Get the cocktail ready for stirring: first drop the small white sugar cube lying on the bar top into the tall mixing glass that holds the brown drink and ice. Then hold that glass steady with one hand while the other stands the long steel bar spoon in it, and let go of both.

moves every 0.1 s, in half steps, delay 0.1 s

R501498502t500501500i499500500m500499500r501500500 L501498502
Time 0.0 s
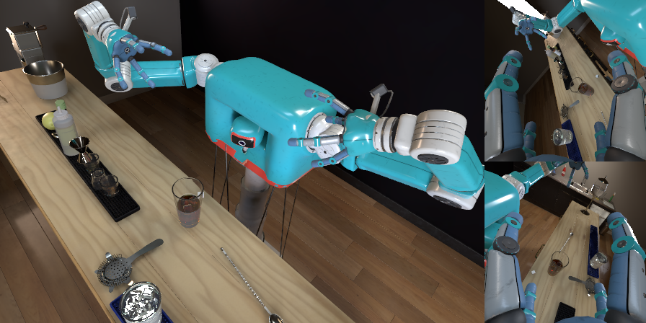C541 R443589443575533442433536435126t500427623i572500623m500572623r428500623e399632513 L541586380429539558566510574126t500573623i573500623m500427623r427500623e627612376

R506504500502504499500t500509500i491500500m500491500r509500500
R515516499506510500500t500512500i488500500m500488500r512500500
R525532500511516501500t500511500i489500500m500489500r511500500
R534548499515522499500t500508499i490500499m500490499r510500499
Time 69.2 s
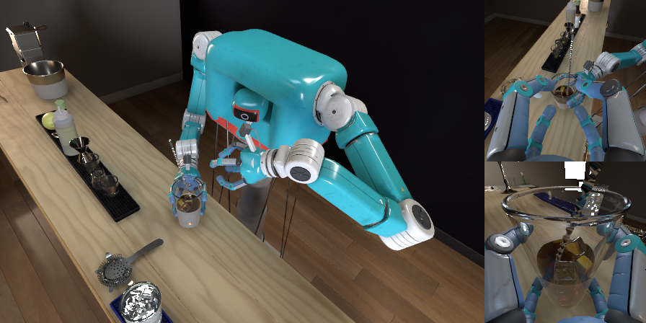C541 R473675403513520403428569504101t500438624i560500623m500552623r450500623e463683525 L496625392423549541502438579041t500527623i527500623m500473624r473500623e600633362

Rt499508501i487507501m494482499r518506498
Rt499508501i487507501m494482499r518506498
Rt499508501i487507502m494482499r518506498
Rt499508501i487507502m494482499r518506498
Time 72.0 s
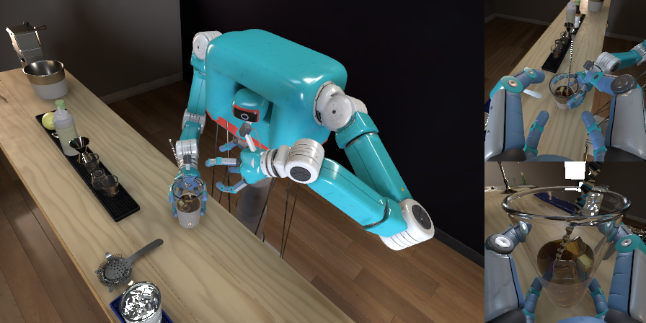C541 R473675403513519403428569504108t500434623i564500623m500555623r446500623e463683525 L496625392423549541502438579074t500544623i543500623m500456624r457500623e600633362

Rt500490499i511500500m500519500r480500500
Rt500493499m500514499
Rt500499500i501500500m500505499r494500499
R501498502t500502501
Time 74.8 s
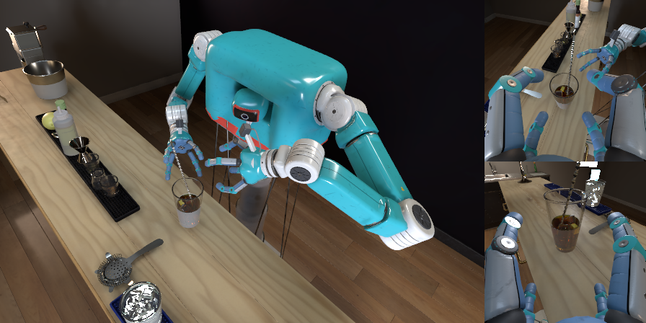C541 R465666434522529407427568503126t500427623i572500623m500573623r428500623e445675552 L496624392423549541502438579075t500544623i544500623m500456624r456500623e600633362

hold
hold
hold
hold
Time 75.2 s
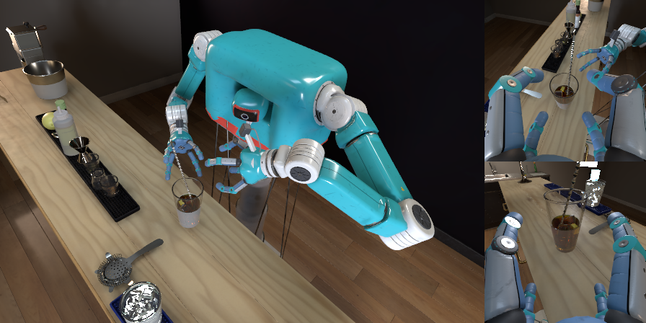C541 R465666434522529407426568503126t500427623i572500623m500573623r428500623e445675552 L496624392423549541502438579075t500544623i544500623m500456624r456500623e600633362

hold
hold
hold
hold
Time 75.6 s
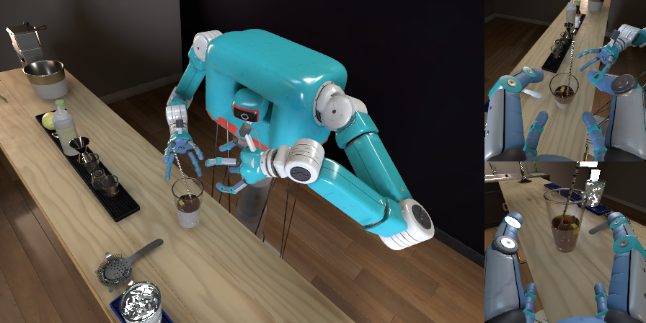C541 R465666434522529407426568503126t500427623i572500623m500573623r428500623e445675552 L496624392423549541502438579075t500544623i544500623m500456624r456500623e600633362

hold
hold
hold
hold
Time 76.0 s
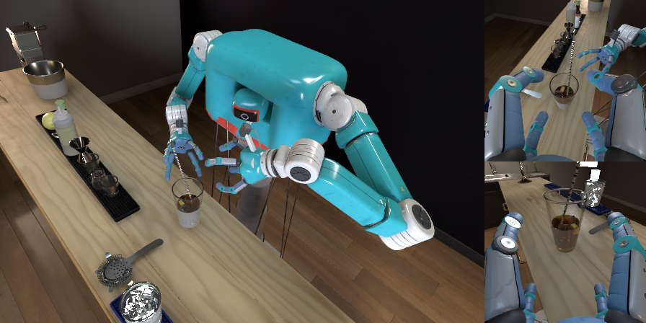C541 R465666434522529407426568503126t500427623i572500623m500573623r428500623e445675552 L496624392423549541502438579075t500544623i544500623m500456624r456500623e600633362

done
